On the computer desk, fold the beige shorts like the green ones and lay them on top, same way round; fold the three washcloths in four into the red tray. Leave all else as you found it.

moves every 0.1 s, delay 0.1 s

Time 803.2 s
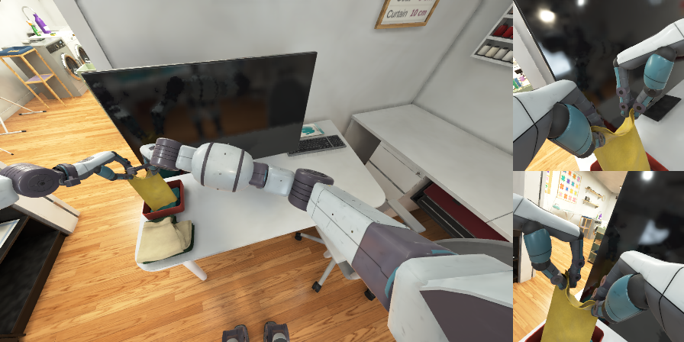C549 R395632363463593508446472579000t521551654i531566656m505556652e542609322 L374632357528592526495529404000t520450652i530434655m506435654e329549216 E495548

R497507513503501501500 L496507513503500501500
R497508511503501501500 L496508511504500501500e500500512
R497509509503500501500 L497509509e501499511
R498509507503500501500 L497507507503499500500
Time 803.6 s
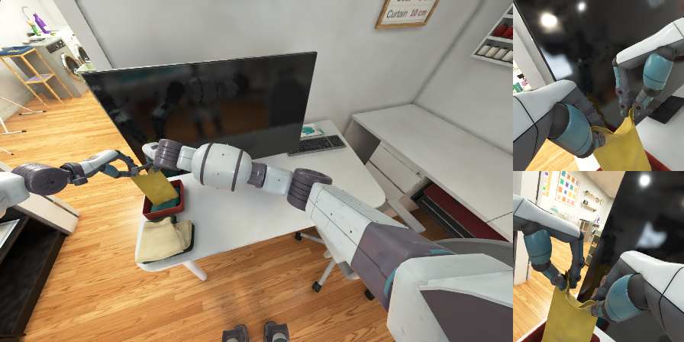C549 R394635368462592512447468579000t521551654i531566656m505556652e541611321 L372635362527591531494533406000t520450652i530434655m506435654e330549221 E495548

R499506504 L499507505502500500500
R500505502501500500500 L499505502
R500501501501500500500
hold
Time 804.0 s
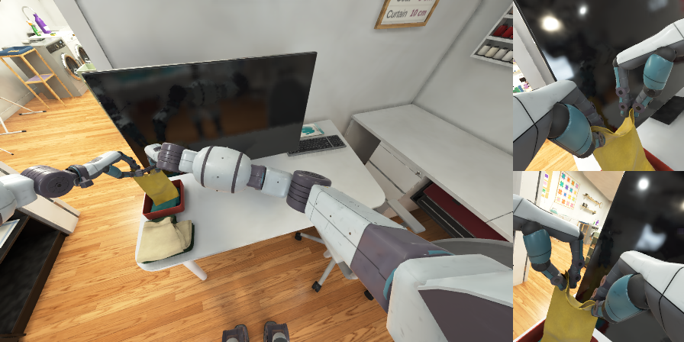C549 R393637370462591514447466578000t521551654i531566656m505556652e541611320 L372637364527591533494535407000t520450652i530434655m506435654e330549223 E495548

hold
hold
hold
hold
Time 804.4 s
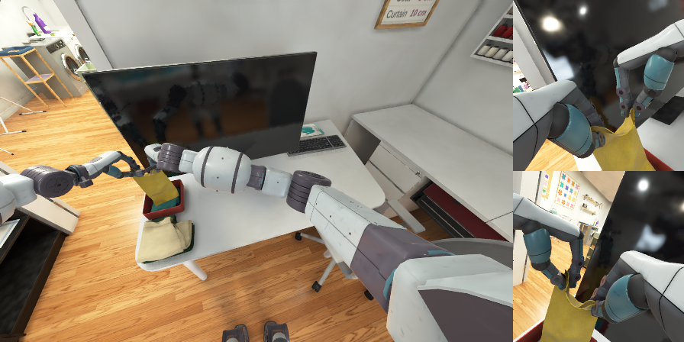C549 R393638370462591514447466577000t521551654i531566656m505556652e541612320 L372637364527591533495535407000t520450652i530434655m506435654e330549223 E495548

hold
hold
R499497500 L500497500
R499494500499500500500 L500494500499500500500
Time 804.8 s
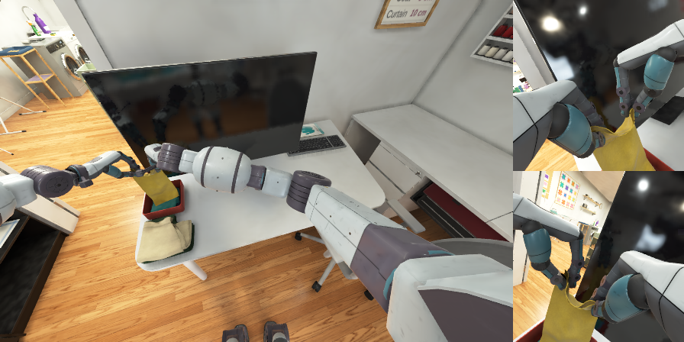C549 R393637370462591514447466577000t521551654i531566656m505556652e541611320 L372637364527591533495535407000t520450652i530434655m506435654e330549223 E495548

R500490499498500499500 L500490500498500500500
R501489498497500499500 L500489499498500499500
R500489497497500499500 L500489497497500499500
R500490496497500499500 L501489496497500499500
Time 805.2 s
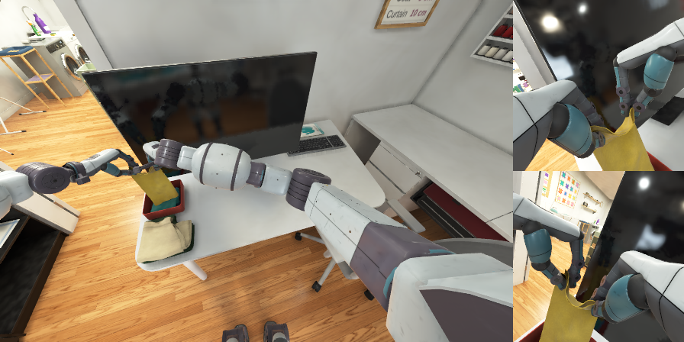C549 R393634370462592511447468578000t521551654i531566656m505556652e540609322 L372634364528591531495533406000t520450652i530434655m506435654e330549221 E495548

R501489495497500499500 L502489495497500499500
R502490494 L502491493497500499500
R502491491498500499500e502495505 L502492491
R502492489497500499500 L502492489498500500500
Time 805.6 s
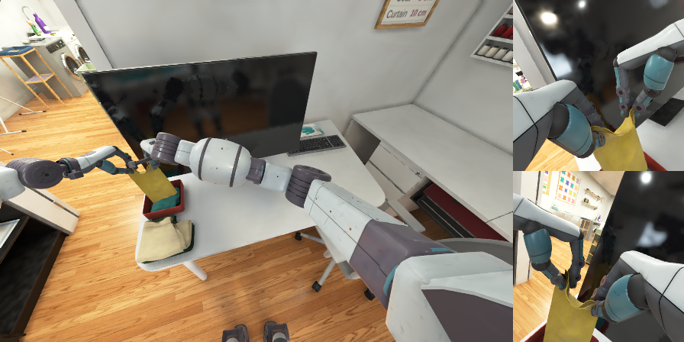C549 R394630367463593509446471579000t521551654i531566656m505556652e541607323 L372630361529592527495529404000t520450652i530434655m506435654e329548218 E495548

R503493488497500499500 L503493488498500499500
R503495488 L503494488498500499500
R503498488498500500500 L503498487
R503500487 L504500487498500500500
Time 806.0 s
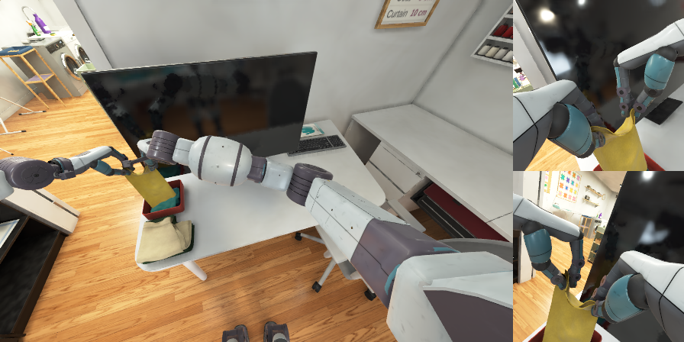C549 R395627362464593506446474580000t521552654i531566656m505556652e541607323 L373627356529592524496527404000t520450652i530434655m506435654e329547213 E495548

R503501487 L503501487499500500500
R503502487500500499500 L503501487
R503503488 L503503489
R502503491 L503504491
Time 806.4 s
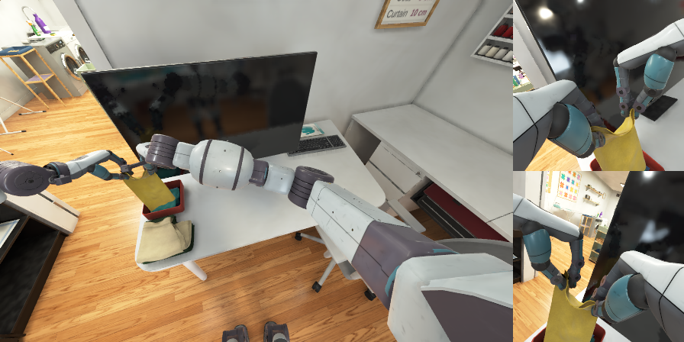C549 R396627356464593505446475580000t521552654i531566656m505556652e543609322 L375627351529593524495526404000t520450652i530434655m506435654e329547208 E495548

R502507493 L502508493
R502511495e504504497 L501511495
R501514498500500500500e503505497 L501513498
R500513502501500500500e502504497 L500513501501500500500
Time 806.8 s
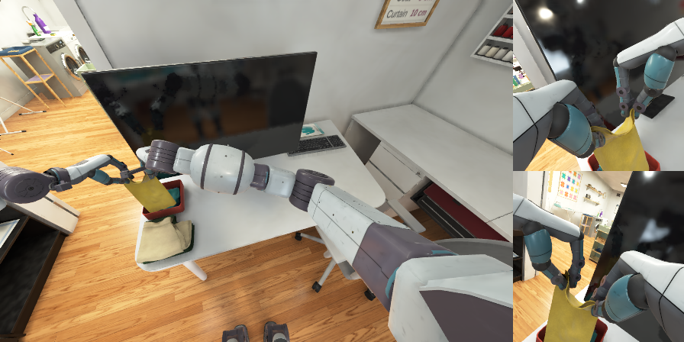C549 R397631354465593505446475580000t521552654i531566656m505556652e544611321 L375631348529593524495526404000t520450652i530434655m506435654e329547208 E495548

R498512505e500504497 L499512505
R498509508502500501500e500503498 L498509508502500500500
R497508509502500501500e499502499 L498508509502500501500
R498508509502500501500 L497508509
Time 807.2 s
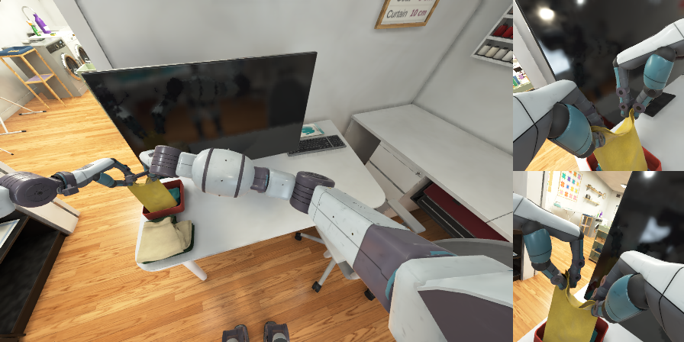C549 R396635356464593507446473580000t521552654i531566656m505556652e544613320 L375635351529592526495528404000t520450652i530434655m506435654e329548211 E495548

R497505510 L497505510502500501500
R497504510502500501500 L497504510
R498503509 L497504509
R498502507 L497502507501500500500
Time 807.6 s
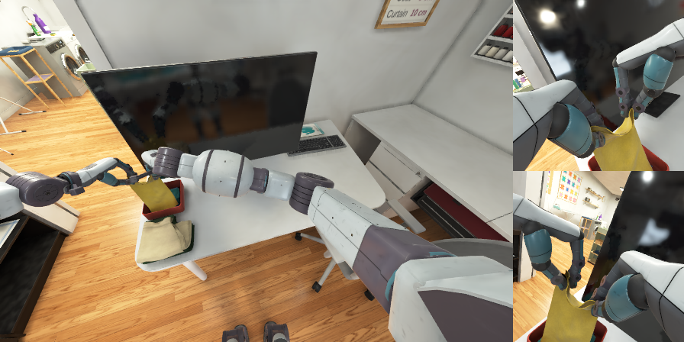C549 R395637360463593508446471579000t521551654i531566656m505556652e543613320 L374637354528592527495530405000t520450652i530434655m506435654e329549214 E495548

L498500504
L499500501
hold
hold
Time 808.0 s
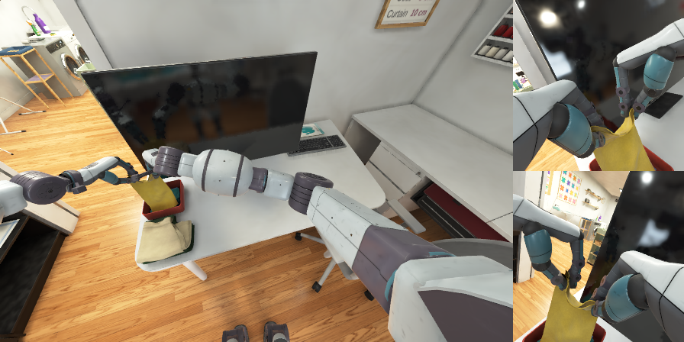C549 R394638361463592509446471579000t521551654i531566656m505556652e543613320 L373638356528592528495531405000t520450652i530434655m506435654e329549216 E495548

hold
hold
R499502503501500500500 L499502503501500500500
R498505507502500500500 L498504506502500501500
R497508510502500501500 L498507510502500501500
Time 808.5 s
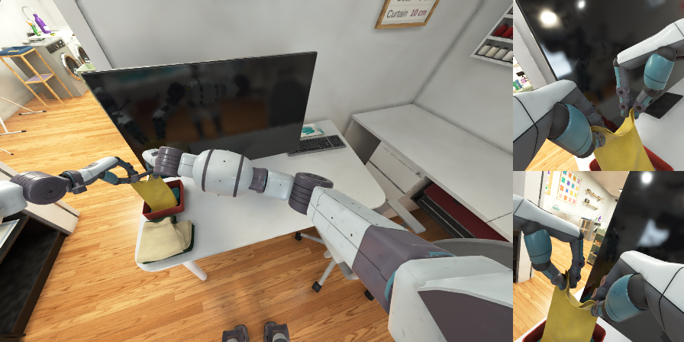C549 R394638362463592510446470579000t521551654i531566656m505556652e542613320 L373638357528591529495531405000t520450652i530434655m506435654e329549217 E495548

R497509512503501501500 L497509512502500501500
R497510512503501501500 L496511513503500501500
R497511511503500501500 L495511512504500501500
R497510509503500501500e499501499 L497510509503500501500
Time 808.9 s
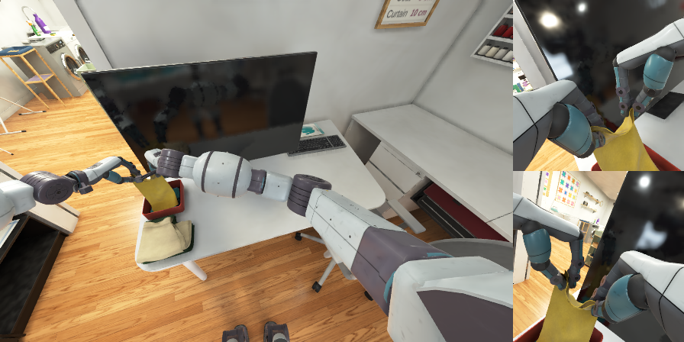C549 R393641366462592513447467578000t521551654i531566656m505556652e541614318 L372641361527591531495534406000t520450652i530434655m506435654e330550221 E495548

R498509507503500501500e499500500 L497508507503499501500e501512503
R498507505503500501500e499503498 L499507505503499501500e501514500
R499508504503500501500 L498508505503499501500
R499508504 L498509506503499501500
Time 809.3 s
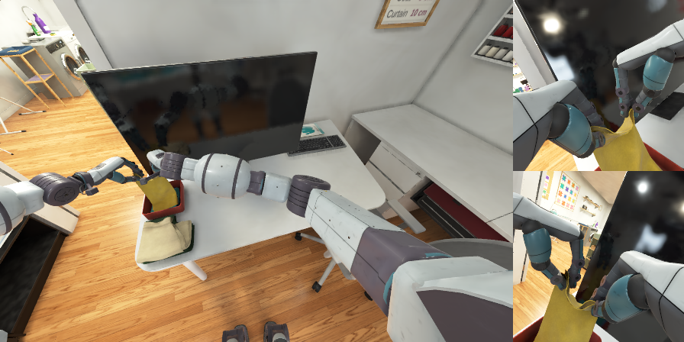C549 R392646370461590517447463576000t521551654i531566656m506556652e541615318 L371645364526590535494538408000t520450652i530434655m506435654e330556223 E495548

R498508505502500501500 L497508506503499501500
R498509505503500501500 L498508505503499501500
R499511505503500501500 L497510505503500501500
R499511506503500501500 L498512507504500501500
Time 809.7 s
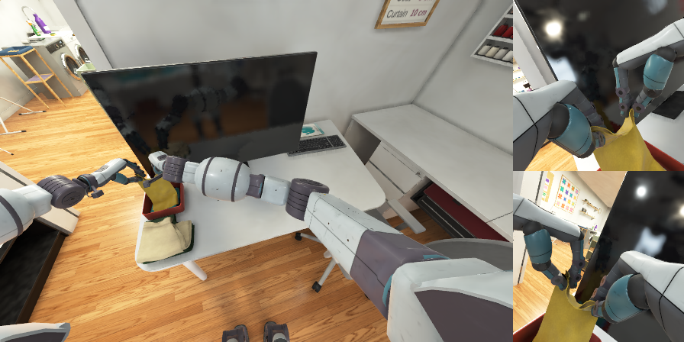C549 R392649372460590519447460575000t521551654i531566656m506556652e540617316 L371648366525589538494541409000t520450652i530434655m506435654e331561223 E495548

R498513507504500501500 L497512508504500501500
R498516508504500501500 L498516507504500501500
R498516508504500501500 L496515510505500501500
R498516509504501502500 L497518509504499501500e508531499
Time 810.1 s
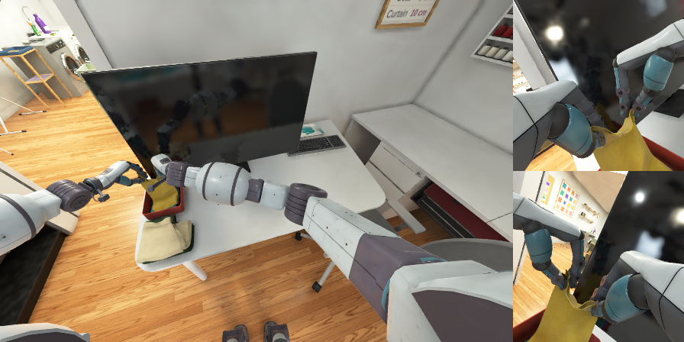C549 R391654375459588524448455573000t521551654i531565656m506556652e539620313 L370654370524587543493546411000t520450652i530434655m506435654e333572223 E495548

R497517508505501502500 L497517510504499502500e509533499
R498517509505500501500 L498518508504500502500e510532499
R498517508504500501500 L497516509505500501500
R498516508504500502500e494507492 L497516508504500501500
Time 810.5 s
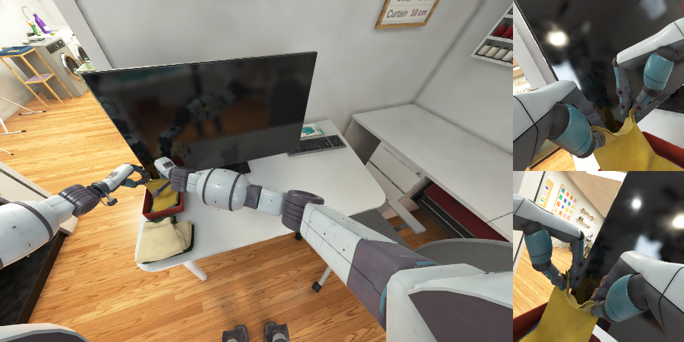C549 R390661379458586530448450570000t521551654i531565656m506556652e536624310 L369661374522585548492551414000t520450652i530434655m506435654e337584224 E495548

R498518506504500501500e495506495 L498518507504500501500
R499514506504500501500e497501500 L498513507504500502500
R499508505e497498501 L499511505
R500506503501500501500e498499500 L500506503
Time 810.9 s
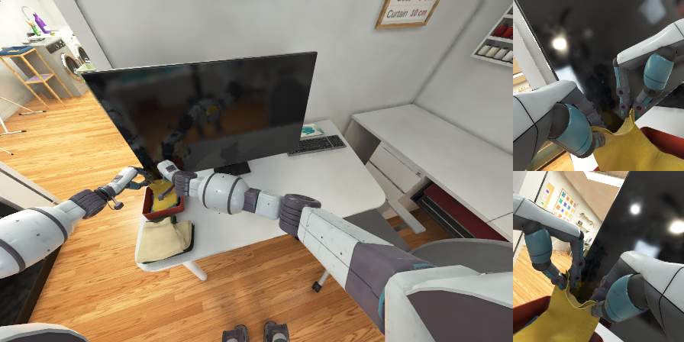C549 R389667382456583534449446567000t521551654i531565656m506556652e535625308 L368667376521582553492555417000t520450652i530434655m506435654e340592224 E495548

Re498500500 L500503501501499500500
R500501500
hold
hold
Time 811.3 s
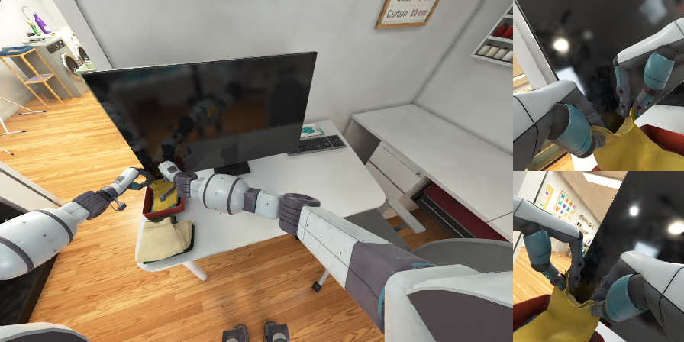C549 R389668382456583534450445567000t521551654i531565656m506556652e534625309 L367668377521582553492556417000t520450652i530434655m506435653e341594224 E495548

R500501500 L500501500499501500500
R500503500498500499500 L501503500498501499500
R500504499497500499500 L501504499497500499500
R500504498495500499500 L502506498495500499500
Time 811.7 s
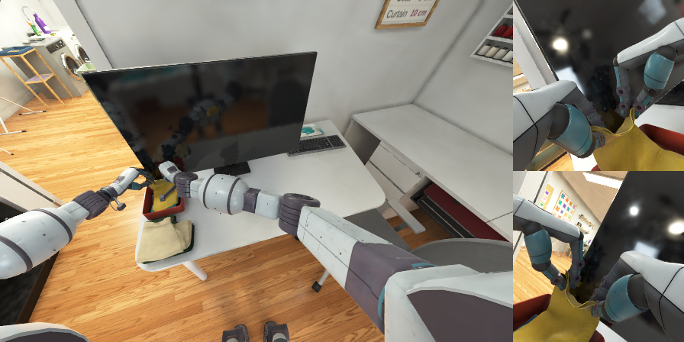C549 R389669382456584533449447568000t521551654i531565656m506556652e534624309 L368669377522583552492554417000t520450652i530434655m506435653e340592226 E495548

R501506496494500498500 L501506497494500499500
R501506496494500498500 L501505496494500498500
R501507494494500498500 L502507494494500498500
R501507493494500498500 L502507494494500498500
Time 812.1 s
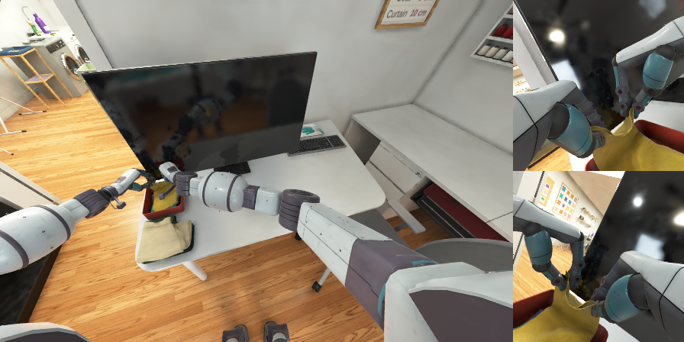C549 R389672381458587526448453572000t521551654i531565656m506556652e534622311 L368672375523586545493548413000t520450652i530434655m506435654e338586229 E495548

R501505493494500498500 L502506493494500498500
R502506493494500498500 L502506492493500498500
R503507492493500498500 L503507491493500499500
R503507491493500498500 L502506491494500499500
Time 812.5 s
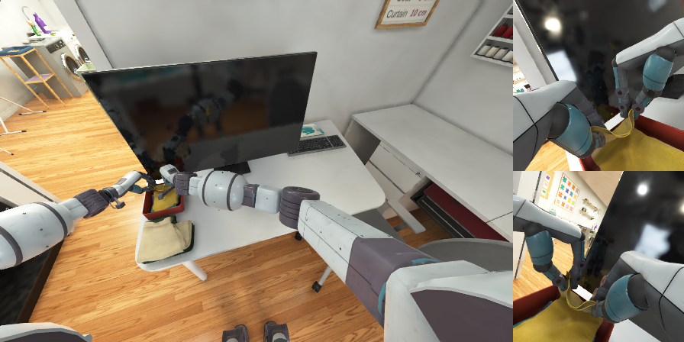C549 R390675377460590519447461575000t521551654i531565656m506556652e535620313 L370675372526589538494540409000t520450652i530434655m506435654e336579232 E495548

R503508491493500498500 L502508490494500498500
R503509490494500498500e502496504 L502509490493500498500
R503509491494500499500e502497504 L503510491494500498500
R503509492494500499500 L503510491494500499500
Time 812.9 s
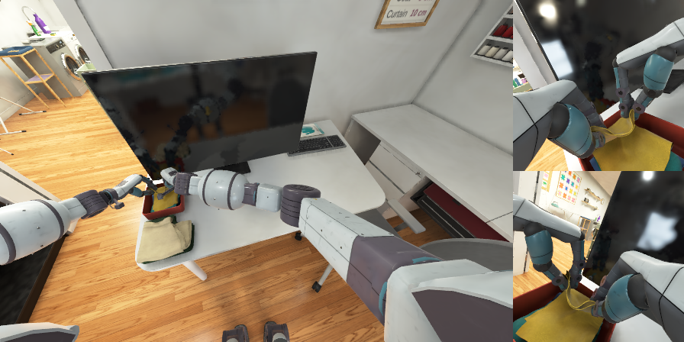C549 R391678373463592511446469578000t521551654i531566656m506556652e535619314 L370678368527591530495532405000t520450652i530434655m506435654e335574236 E495548

R503509493495500498500 L503510491495501499500
R502506494496500498500 L502505494496501499500
R501504495 L501505495497500499500
hold
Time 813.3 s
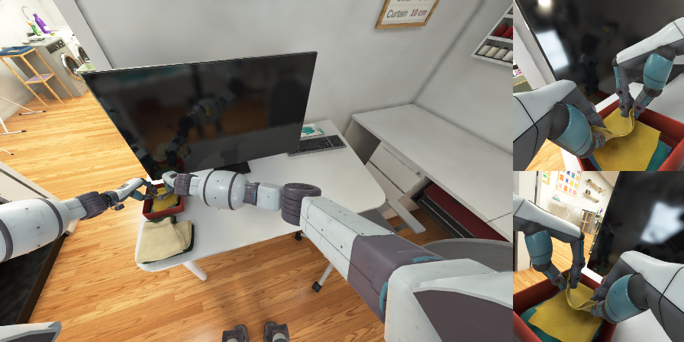C549 R392681370464593505446475580000t521552654i531566656m506556652e535618314 L371681365529593524495527404000t520450652i530434655m506435654e335570238 E495548

hold
hold
hold
hold
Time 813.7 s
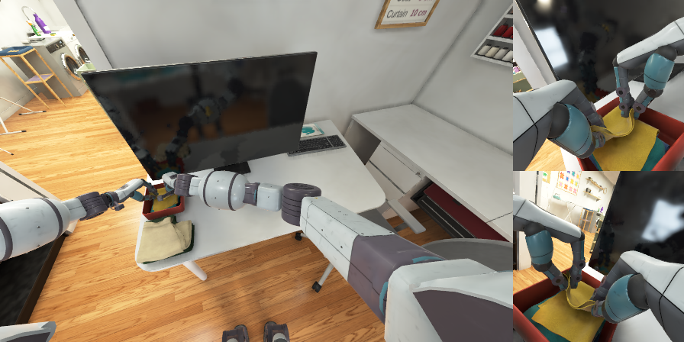C549 R392681369464593505446475580000t521552654i531566656m506556652e536619314 L371682364529593524496526404000t520450652i530434655m506435654e335570238 E495548

hold
R500501499 L501500499
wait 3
R501500499 L500501498
R501502497 L501502495
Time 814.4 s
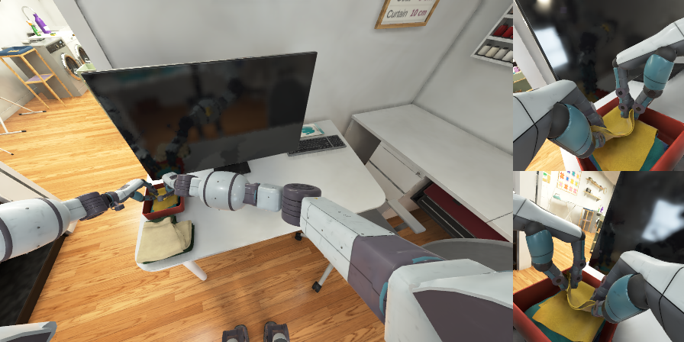C549 R392682369464593505446475580000t521552654i531566656m506556652e536619314 L372682364529593524496526404000t520450652i530434655m506435654e335570238 E495548

R501502495 L502502494
R501501495 L502501495
R501500496t504527488i498480491m501499498 L501500496t504478491i499517493m500506497
R501501497t502514495i499489495m500502500 L500501497t502492498i499506497m500500499
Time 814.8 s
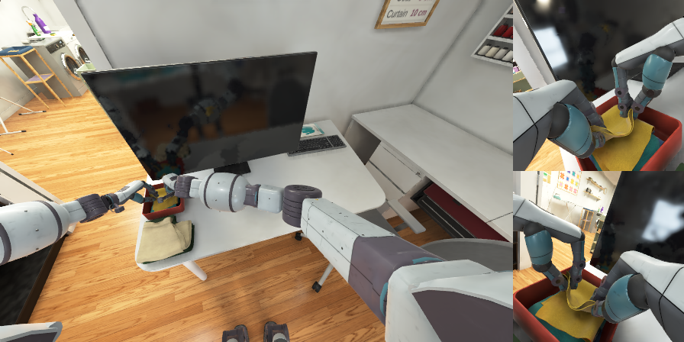C549 R393682367464593505446475580000t521552654i531566656m506556652e537620313 L372682362529593524496526404000t520450652i530434655m506435654e335571236 E495548

R501500497t501499499i500500499m500509502 L500500498t501506501i499495500m499493501
R501498498t502500500i501496498m500506502 L500498498t501504502i499497500m500496501
R501496497t501496500i500498498m500508502 L501496497t501508502i500494500m500494501
R500495496t502498500i499497498m500504501 L501495496t500504501i500497500m500498500
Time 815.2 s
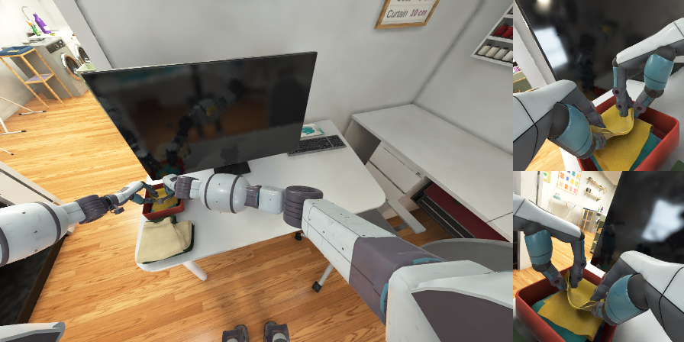C549 R393682366465593505446475580000t520550653i530568656m506564654e538620313 L372682361529593524496526404003t521454653i530430655m506430655e334570235 E495548

R501494495t502495500i499501498m500505500 L502494495t500505500i500495500m500495500
R502493495t502491499i499506498m500507500 L502493495t500506499i500493500m500493499
R502491493t502487499i500511498m500510500 L502492493t500509500i500491500m500490500
R502490491t500489500i500513501m500511501e506498502 L502490491t500509500i500492500m500492500
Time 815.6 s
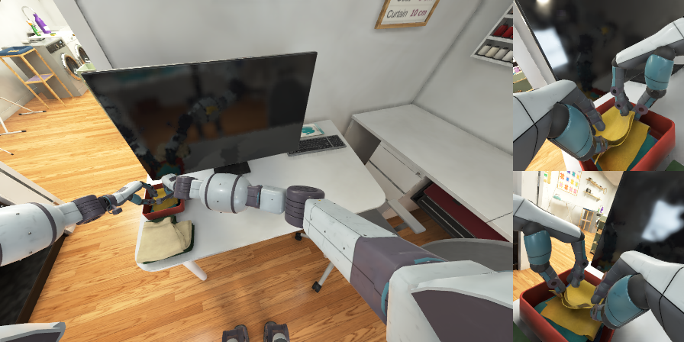C549 R394679364464593505446475580006t522544653i529570653m506571654e539620313 L373680359529593524496526404016t521460653i530424654m506423654e333569232 E495548

R503489490t499491500i500511502m500511500e507498503 L503488490t500506500i500495500
R503486490t499495501e508498503 L503486490
R503485490e507498503 L503485490
R502481492e506496504 L503482491
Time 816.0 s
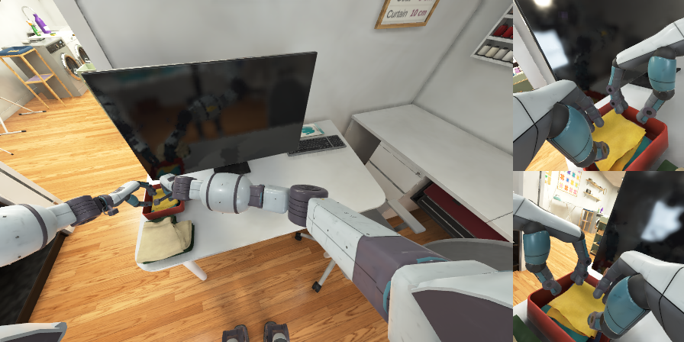C549 R395674360464593505446475580029t522533653i529582654m506583654e542620314 L374674355529593524496526403030t521467653i530417654m506417654e332565227 E495548

R502479494e505493505 L502479494
R501478495e504492506 L502478495
R500484498t500501500 L501483498
R500493499
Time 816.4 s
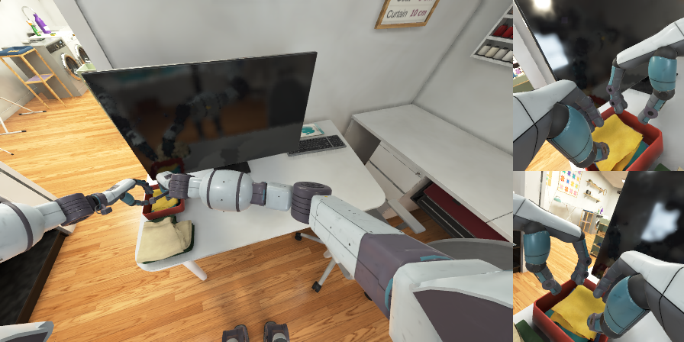C549 R395665358464593505446475580031t522532654i529583654m506583654e544617316 L375666353529593524496526404030t521467653i530417654m506417654e331558225 E495548

hold
hold
hold
hold
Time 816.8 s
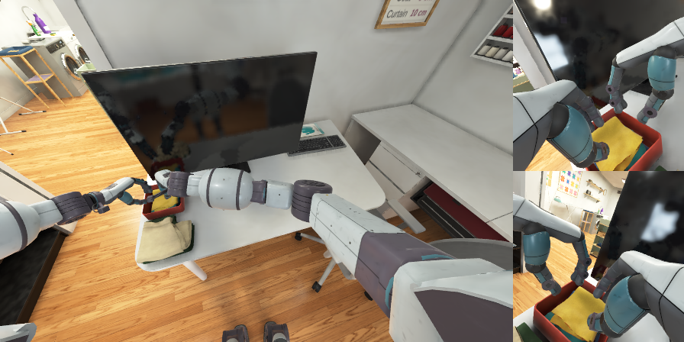C549 R396665358465593505446475580030t522533654i529583654m506583654e544617316 L375665353529593523496526404030t521467653i530417654m506417654e331558225 E495548

R504495495t500499500i500502500m500501500 L501494494t500501500i500498500m500498500
R508489489 L502489488501500500500
R512483483501500500500t500496500i500504500m500503500 L502482481t500504500i500497500m500496500
R514480479501500501500t500499500i500501500m500501500 L503480475t500502500i500499500m500499500
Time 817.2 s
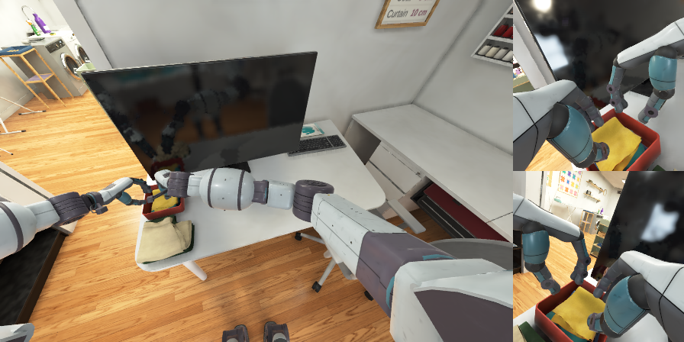C549 R398662355464593505446475580032t522532654i529584654m506584654e547618316 L375662349529593524496527404032t521468653i530415654m506415654e330555219 E495548

R517478476t500496500i500504500m500504500e520500501 L503476473501500500500t500505500i500496500m500496500
R519478474501500500500t500499500i500501500m500501500e520499502 L505478470501500500500t500501500i500499500m500499500
R520479474t500496500i500504500m500504500e520499501 L505479470t500505500i500495500m500496500
R521481473501500500500t500499500i501500500m500501500e520502499 L506481469502500500500t501501500i500499500m500499500
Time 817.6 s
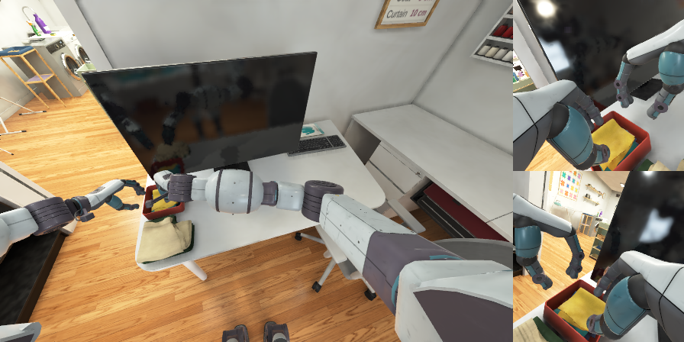C549 R404653345463593507446473580038t521529654i530588655m505587654e556618316 L377653338529592525496528404039t521471653i530413654m506412654e329548207 E495548

R521482474t500496500i500503500m500504500e520502498 L506483468t501505500i500496500m500496500e502484468
R522486472501500500500t500499500i500501500m500501500e519503497 L506485465502501500500t500501500i500499500m500499500e503484466
R522486473t500496500i500504500m500504500 L505486463t500505500i500496500m500496500e505486464
R523487472501499500500t500499500i500501500m501500500 L505488467501500500500t500501500i500499500m500499500e506491466
